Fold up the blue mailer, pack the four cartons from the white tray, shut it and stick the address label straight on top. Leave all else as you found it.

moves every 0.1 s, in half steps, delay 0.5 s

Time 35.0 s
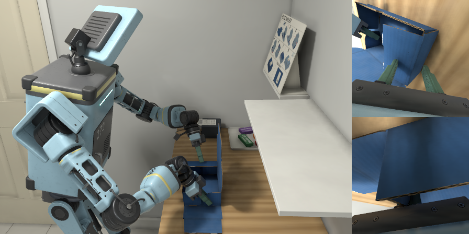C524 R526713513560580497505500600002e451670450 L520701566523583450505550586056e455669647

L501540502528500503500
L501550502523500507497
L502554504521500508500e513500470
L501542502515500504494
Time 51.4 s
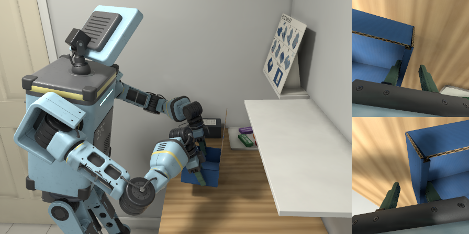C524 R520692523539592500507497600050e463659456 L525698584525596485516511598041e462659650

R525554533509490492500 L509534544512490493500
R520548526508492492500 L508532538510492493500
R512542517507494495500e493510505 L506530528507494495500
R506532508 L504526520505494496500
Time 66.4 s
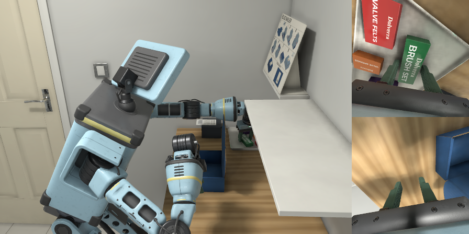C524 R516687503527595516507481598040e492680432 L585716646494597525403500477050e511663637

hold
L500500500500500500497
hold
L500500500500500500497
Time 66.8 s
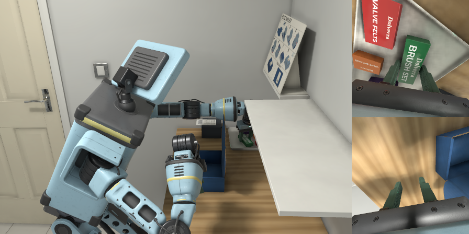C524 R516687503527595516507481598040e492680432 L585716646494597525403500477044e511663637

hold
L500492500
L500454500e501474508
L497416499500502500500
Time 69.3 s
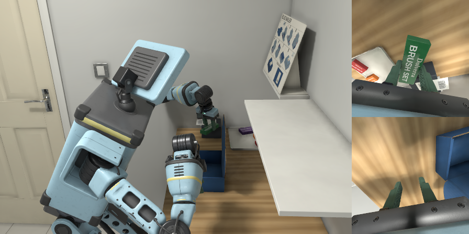C524 R516687503527595516507481598040e492680432 L535692633519596518430500571039e471654677

L487500421500538500500
L488502422500536500500
L488502422500536500500
L487502421498538501500
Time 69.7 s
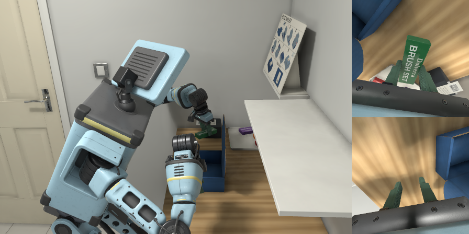C524 R516687503527595516507481598040e492680432 L531692618523597513452500588039e477656674

L487500421498538501500e545498463
L487500421500538500500e547486462
L488500427500534500500e543492459
L491502456500522500500
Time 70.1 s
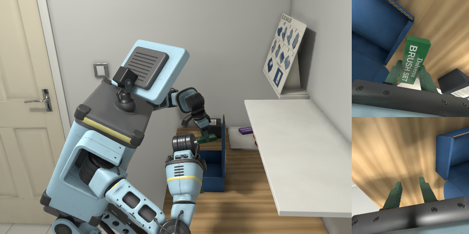C524 R516687503527595516507481598040e492680432 L528692601526596506478500598039e487659667

L497500484
hold
hold
L515536500
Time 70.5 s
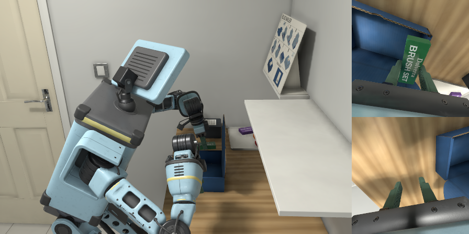C524 R516687503527595516507481598040e492680432 L525692584526597499506500600039e497659659

L528572499
L524586500
L513580501
L503570501500500500500
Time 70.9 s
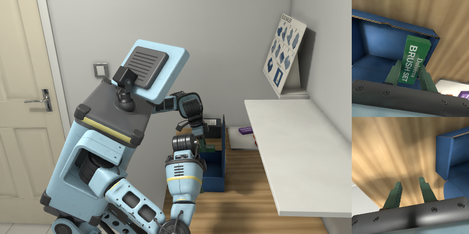C524 R516687503527595516507481598040e492680432 L525692582526597498509500600039e498659657

L500558500500500500508e490518502
L500534500
hold
hold
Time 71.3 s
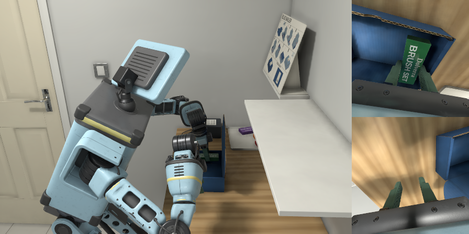C524 R516687503527595516507481598040e492680432 L529708582526597498509500600039e496667657

L500490500
L497452499
L492410501
L485396506
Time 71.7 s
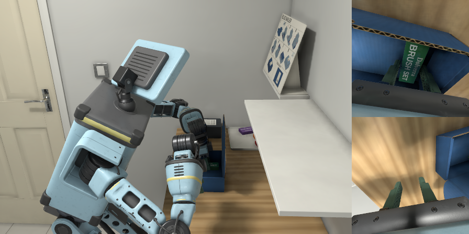C524 R516687503527595516507481598040e492680432 L529716582526597498509500600047e494669658

L483406521500498500505
L498438551500496500500
L518468582501494497507
L533490599500492496500
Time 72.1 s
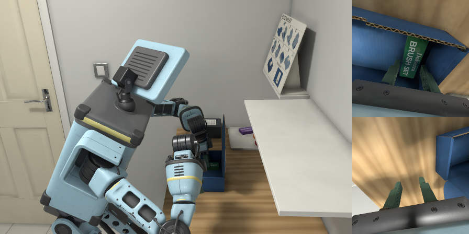C524 R516687503527595516507481598040e492680432 L528706582526597497509500600047e496666658

L538496606500492496503e423474562
L545498607500492496500e427474552
L550498605500492496500e441480535
L557500600500490496500e456486524
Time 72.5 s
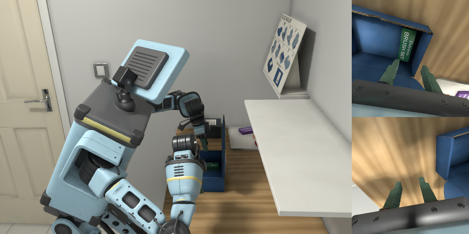C524 R516687503527595516507481598040e492680432 L528692592527596499506500600056e491658665

L563502595502490495500e472490515
L570504589501488493500
L575504587501488493500
L579504585501488493500
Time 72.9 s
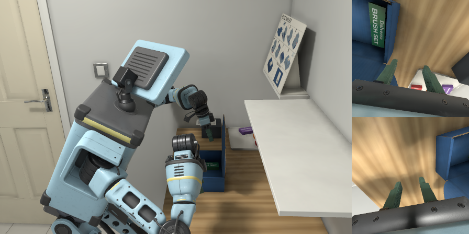C524 R516686503527595516507481598040e492680432 L538691615530595500500500600059e475653676

L583502584501488493500
L583504584501488493500
L582504582499488494500
L582504582501488493500
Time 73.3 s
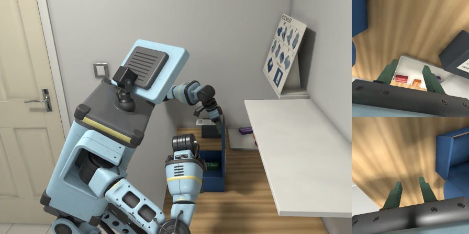C524 R516687503527595516507481598040e492680432 L552692635533594503492499600059e471652677

L582504582501488493500e547500473
L582504582501486493500
L577502575501488493500
L549502546500492496500
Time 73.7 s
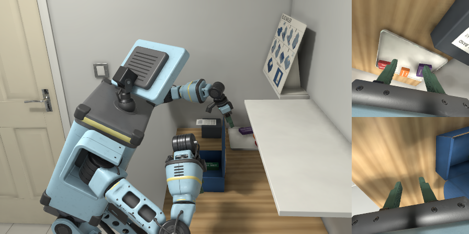C524 R516687503527595516507481598040e492680432 L570693653536593506483500599059e477654675

hold
hold
hold
hold
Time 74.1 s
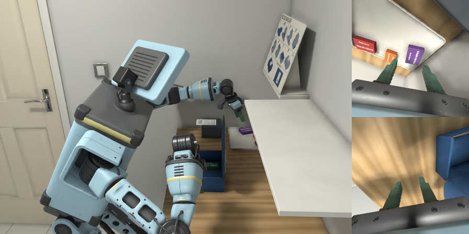C524 R516687503527595516507481598040e492680432 L586694671540591510475500597059e488654668

hold
L502502499
hold
hold
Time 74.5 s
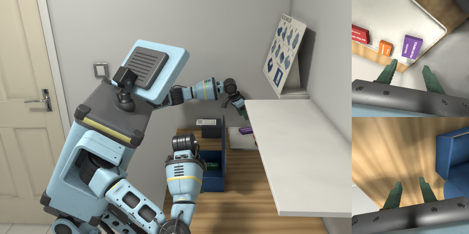C524 R516687503527595516507481598040e492680432 L589694673540591511473500596059e489654666

hold
L506534499500502500505
L511566500500502500506
L512578501
L508570503
L503562501502502499500
L500552500
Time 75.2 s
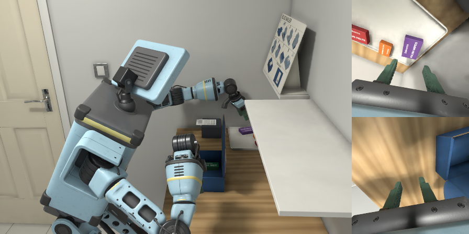C524 R516687503527595516507481598040e492680432 L589695673541591511473500596059e490655666

L502530499
L502510499
hold
L498500501500500500497
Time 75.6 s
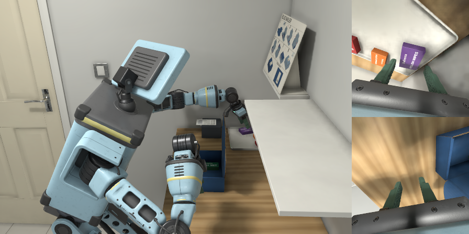C524 R516687503527595516507481598040e492680432 L591711673540591511474500597065e491661664

hold
L500500500500500500497
hold
L500500500500500500497
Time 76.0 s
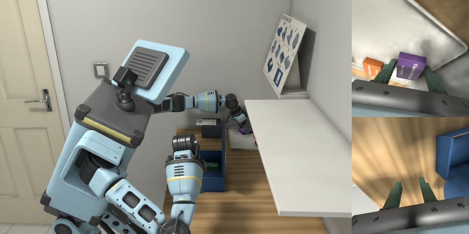C524 R516687503527595516507481598040e492680432 L591716673541591511475500597065e491663663

L500500500
L500500500500500500497
hold
L500500500500500500497
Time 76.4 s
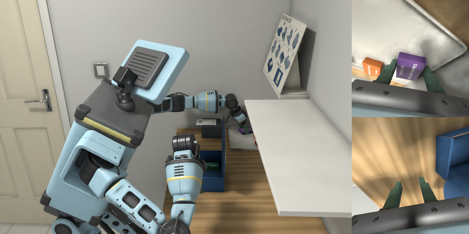C524 R516687503527595516507481598040e492680432 L591716673541591511475499597060e491663663

hold
L500492500
L499452498
L496412495e495462513
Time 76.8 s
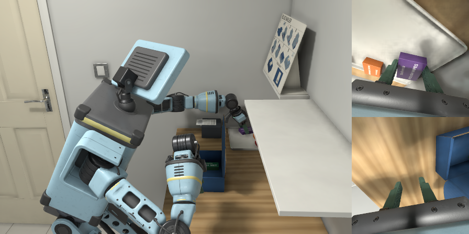C524 R516687503527595516507481598040e492680432 L591716673541591511475499597054e491663663

L480408485
L459428472498502501500
L437458456500506500500
L418478442500508500500
L407490434500508500500
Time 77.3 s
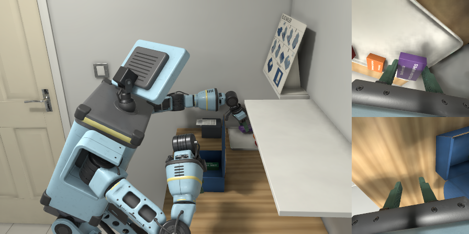C524 R516687503527595516507481598040e492680432 L591707673541591511475499597054e491659664

L407490432500508500500
L407494432499508503500
L407494432499508503500
L407492432498508501500
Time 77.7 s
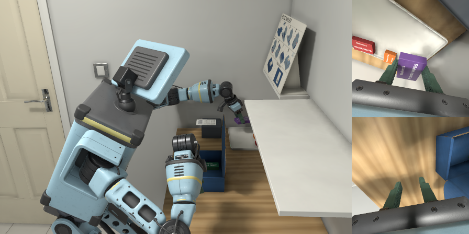C524 R516687503527595516507481598040e492680432 L578696664541590510478500598054e479655673

L406492430500508500500
L411494428501508502500
L419496424499508503500
L429496418498508501500
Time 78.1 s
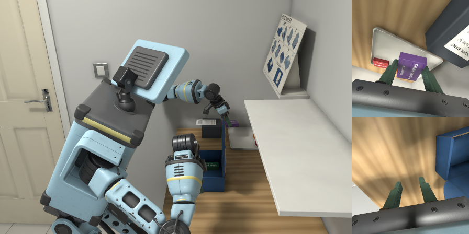C524 R516687503527595516507481598040e492680432 L558694649542591507484500599054e466652680

L439498411498508501500
L454498400498508501500e553518481
L467500394501508502500e579526472
L476502390501508502500
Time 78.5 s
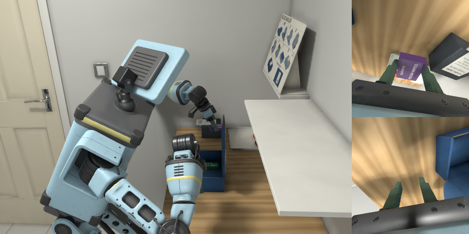C524 R516687503527595516507481598040e492680432 L539692634542591505489499599054e458648682

L481502386498508501500
L482502385498508501500
L482502385500508500500
L482500385500506500500e605514401
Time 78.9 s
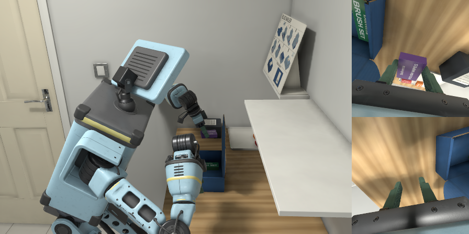C524 R516687503527595516507481598040e492680432 L529692613542591503495500600054e468652679

L482500384498506501500e597480396
L482500384498508501500e586454397
L482500384500508500500e578442394
L482500385500508500500e566434386
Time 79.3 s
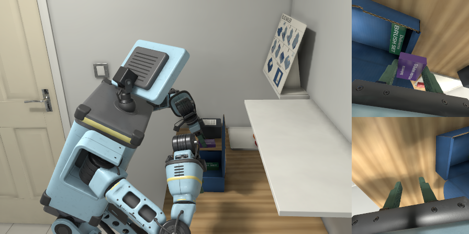C524 R516687503527595516507481598040e492680432 L525692589542591500501500600054e491660664

L484500394498508501500e547446394
L488500433e524472430
L494500476
hold
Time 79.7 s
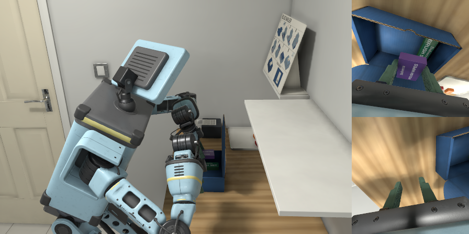C524 R516687503527595516507481598040e492680432 L521692564542591498505500600054e511653641

hold
hold
hold
L503538501
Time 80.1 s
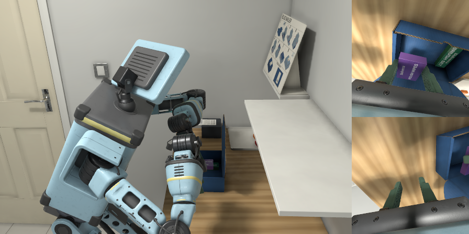C524 R516687503527595516507481598040e492680432 L519692549542591496509500600054e518645626

L503576501
L501588502
L500578500502500499500e497542497
L500568500e497532497
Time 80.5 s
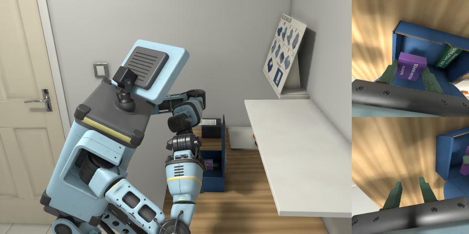C524 R516687503527595516507481598040e492680432 L519692549542591496509500600054e518646626

L500554500500500500508
L498532501
hold
L500500500
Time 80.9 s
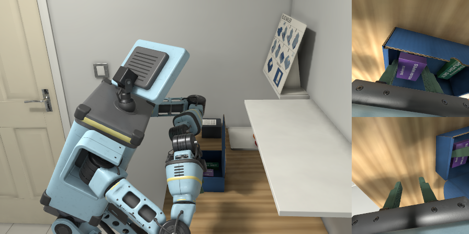C524 R516687503527595516507481598040e492680432 L519709549542591496509500600054e517656626

L500492500
L500452500
L500408500e508446499
L503394507e505434507
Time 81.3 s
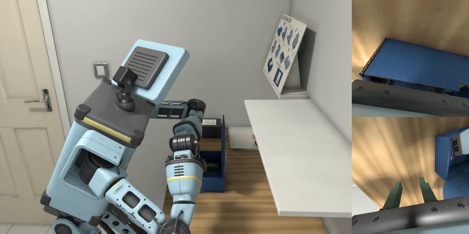C524 R516687503527595516507481598040e492680432 L519716549542591496509500600062e516660626

L504406520500498500500e498442521
L514438551500496500500e482462554
L525470583500494500503e462482589
L532490604500494500500e444494612
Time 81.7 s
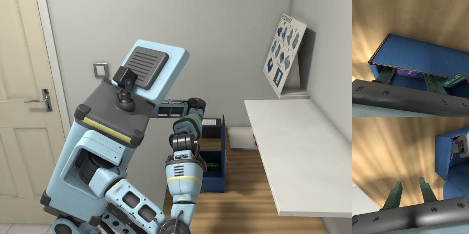C524 R516687503527595516507481598040e492680432 L519706549542591496509500600062e517654626

L533498610500494500500e432500613
L531500611500494500500e421500609
L533500610500494500500e414500597
L533498610502494499500e411500587
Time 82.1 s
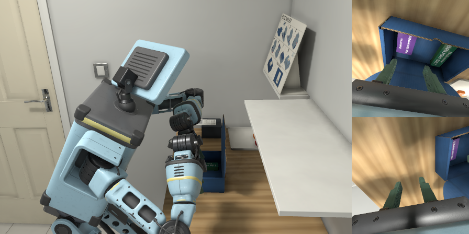C524 R516687503527595516507481598040e492680432 L522692560542591497506500600065e513645638

L533498610502492499503e412498574
L531500611500492500500e410502564
L533498610500492500500e411498556
L533500610500494500500e420498542
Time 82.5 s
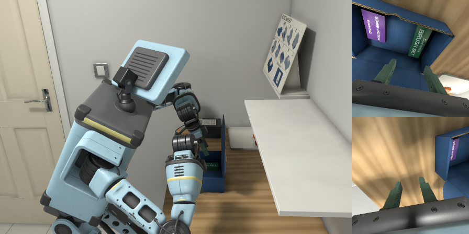C524 R516687503527595516507481598040e492680432 L529692583542591499502500600065e496645661

L536498607500494500500e429496533
L544500594500494500500
L552500580500494500503
L566502561502494499500
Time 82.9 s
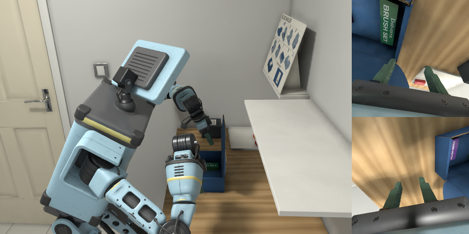C524 R516687503527595516507481598040e492680432 L536692607542591501497500600068e476645675

L578502544502494499500
L593504523499496498500
L603504505499496498500
L611504493500496500500e586500451
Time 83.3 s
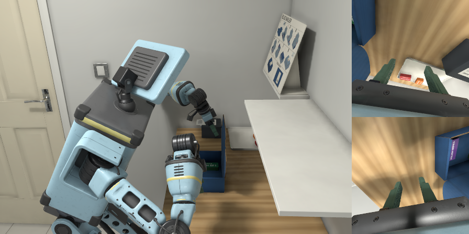C524 R516687503527595516507481598040e492680432 L545692628541591503493500600071e466645680

L615504489500496500500e585498445
L615504489e587502435
L613506488502496499500e582504429
L610502487501496497500e577500422
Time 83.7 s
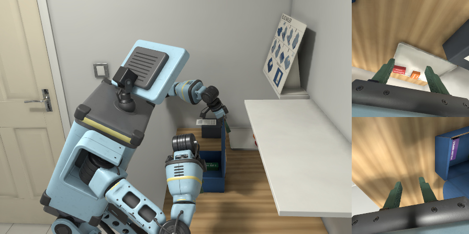C524 R516687503527595516507481598040e492680432 L564693634542591504489500599071e477646675

L602506488499496498500e571500418
L570502491e551502436
L530500493e522502471
hold
